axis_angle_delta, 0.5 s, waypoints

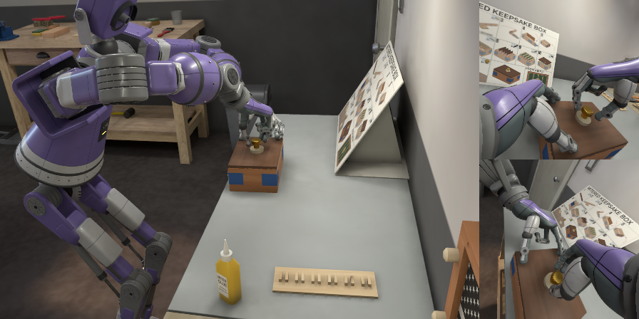R 512 -28 976, 0 -1 -100, 70 72 -1, 33, tips 15 23 124, 24 71 126, 6 71 126, -10 40 66. L 510 39 953, 7 -79 -61, -100 -4 -7, 89, tips 19 4 125, 23 -99 126, 9 -99 125, -10 -41 65. Base. Camera 740 -1145 1507, -21 86 -46, 98 21 -6

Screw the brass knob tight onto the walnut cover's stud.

right position: 0.2 -0.1 0.0; rotation: 0.01 0.00 1.00 48.1; gripper: 2.8; thumb: 0.0 0.3 0.0; index: 0.0 -0.5 0.0; middle: 0.0 -0.4 0.0; ring: 0.0 0.0 0.0
left position: 0.0 0.1 -0.4; rotation: 0.82 0.52 -0.24 0.9; gripper: 8.9; thumb: -0.4 0.1 0.0; index: 0.0 0.0 0.0; middle: -0.3 0.1 0.1; ring: 0.0 0.0 -0.1
base: 0.0 0.0 0.0
